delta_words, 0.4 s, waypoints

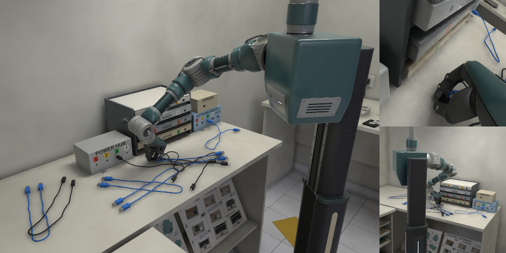R -173 622 1167, -17 98 12, 57 0 82, 7, tips 14 33 124, 23 50 123, 8 60 126, -10 43 56, -22 42 51. Base. Camera 639, 0 38 92, 100 1 0

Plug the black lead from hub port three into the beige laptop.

R right 2 near 1 tipaway 0 open 21t500493500i501519502m499509499r500498505l500498504 B500500500
